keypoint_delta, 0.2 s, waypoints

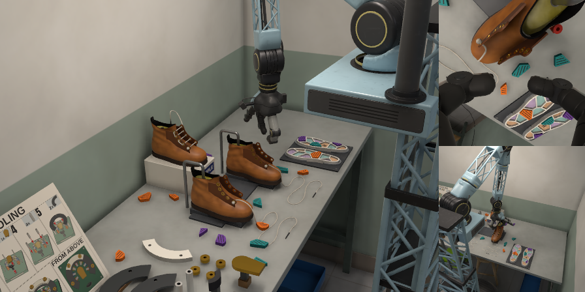R 139 772 1589, 0 100 7, -28 -6 96, 36, tips 0 -31 158, 30 125 157, 0 29 160, -30 125 157. Camera 945, -1 45 89, 100 3 0

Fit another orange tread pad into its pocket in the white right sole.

R469533336468500492542502498t500500500i500498501m500500500r500498501
